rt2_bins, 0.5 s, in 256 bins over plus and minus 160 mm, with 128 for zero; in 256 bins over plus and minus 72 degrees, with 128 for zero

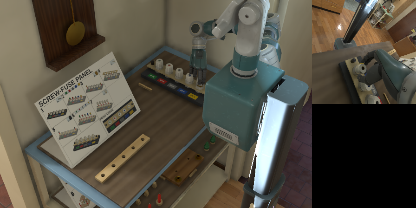R 415 -374 108, 1 1 -100, -60 80 1, 41, tips 15 19 124, 23 75 126, 7 75 125, -10 40 66, -21 39 60. Base. Camera -354 931 1309, 46 -58 -67, -79 -62 0

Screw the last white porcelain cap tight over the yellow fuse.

0 128 128 127 128 128 171 216 128 137 127 128 120 127 127 120 127 128 128 127 128 128 127 128 128 128
